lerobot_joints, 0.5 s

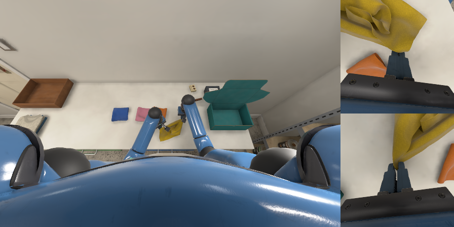R joints -16 7 97 2 -103 16, 462 -96 77, 0 4 -100, 0 100 4, 8. L joints -24 -4 109 1 -103 60, 384 78 74, 2 -3 -100, -59 80 -3, 2. Torso joints 773. Base. Head 0 63. Camera 93 0 859, 46 0 -89, 0 -100 0
{"right_j1.pos": -16.2, "right_j2.pos": 7.0, "right_j3.pos": 96.6, "right_j4.pos": 2.3, "right_j5.pos": -103.3, "right_j6.pos": 16.4, "right_grip.pos": 9, "left_j1.pos": -23.8, "left_j2.pos": -4.1, "left_j3.pos": 108.8, "left_j4.pos": 1.0, "left_j5.pos": -103.1, "left_j6.pos": 60.5, "left_grip.pos": 2, "t1.pos": 772.9, "forward.pos": 0.0, "left.pos": 0.0, "turn_left.pos": 0.0, "pan.pos": 0.0, "tilt.pos": 62.9}

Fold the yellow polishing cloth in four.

{"right_j1.pos": -16.2, "right_j2.pos": 6.9, "right_j3.pos": 95.5, "right_j4.pos": 2.3, "right_j5.pos": -102.0, "right_j6.pos": 16.4, "right_grip.pos": 5, "left_j1.pos": -23.8, "left_j2.pos": -4.3, "left_j3.pos": 107.8, "left_j4.pos": 1.0, "left_j5.pos": -102.0, "left_j6.pos": 60.5, "left_grip.pos": 2, "t1.pos": 786.2, "forward.pos": 0.0, "left.pos": 0.1, "turn_left.pos": 0.0, "pan.pos": 0.0, "tilt.pos": 62.9}
